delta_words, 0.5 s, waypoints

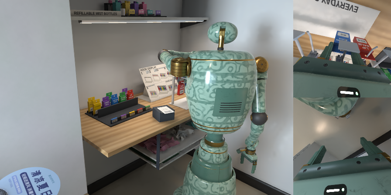R 746 1032 1431, 0 100 0, -27 0 96, 110. L 348 496 1840, -12 98 13, -73 0 -69, 54. Base. Camera 1500, 0 33 94, 100 -1 0

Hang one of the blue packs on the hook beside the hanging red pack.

R right 0 L left 6 down 1 away 5 tipaway 0 close 10 B500500500
